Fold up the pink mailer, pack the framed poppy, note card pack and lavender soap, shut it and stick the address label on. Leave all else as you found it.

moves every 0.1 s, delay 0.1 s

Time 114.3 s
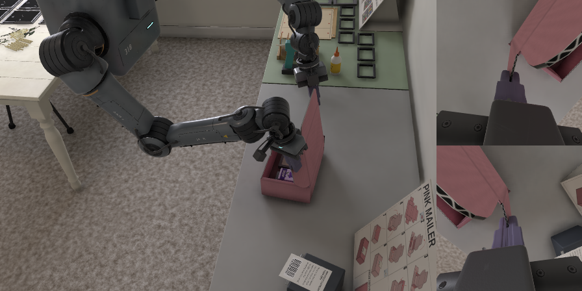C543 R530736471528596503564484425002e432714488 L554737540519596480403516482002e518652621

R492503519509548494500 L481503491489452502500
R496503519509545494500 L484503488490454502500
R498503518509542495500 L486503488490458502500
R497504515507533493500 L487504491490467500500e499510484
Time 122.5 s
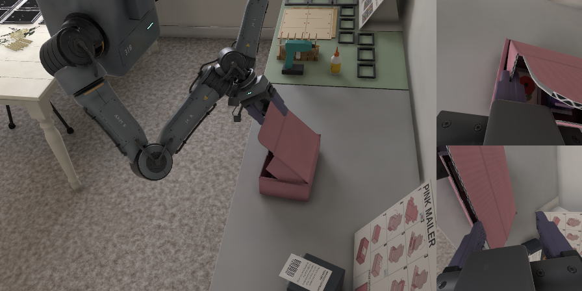C543 R519720508552584482579445472076e433708459 L531752537577559475473494404012e519658609

L500499499
hold
hold
L500499501
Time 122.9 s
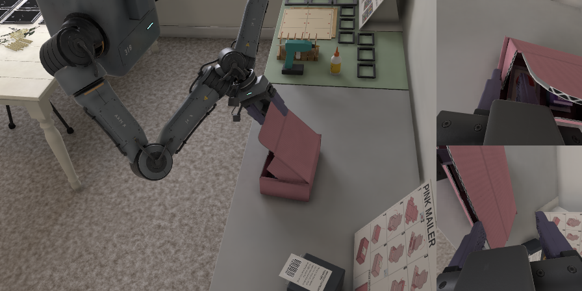C543 R519721508552583482579445472076e433708459 L530752537577559474473493404026e519657609

L498498501
L498498501
hold
hold
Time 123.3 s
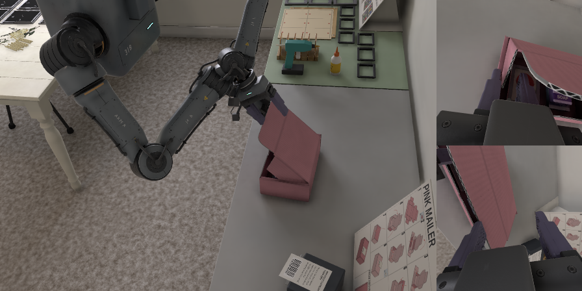C543 R519721508552583482579445472076e433708459 L530752537577559474473493404026e519657609

hold
hold
hold
L500500499
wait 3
L494495504
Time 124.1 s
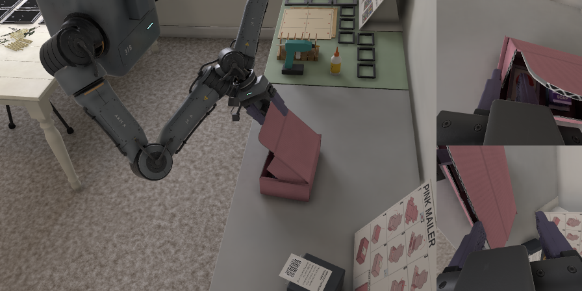C543 R519721508552583482579445472076e433708459 L530752537577559474473493404026e519657609

L490489509500500502500
L493485520499500507500
L501483531497500512500
L514485536496501517500e486474569
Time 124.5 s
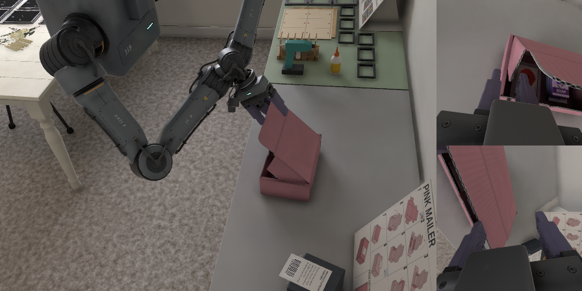C543 R519721508552583482578445472076e433708459 L526747543572564473473490404026e518655618

L526490533497503521500e476482574
L537496520502509521500e479491552
L544500504506514520500e495489513
L548502487509518517500
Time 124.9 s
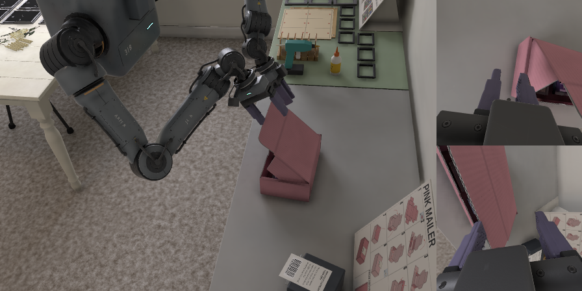C543 R519721509552583482578445472076e433708459 L539743555547582467469480407026e509647645

L546504474511522514500
L536508462510525510500
L525510453508528505500e517498432
L514513446507530501500e511502427
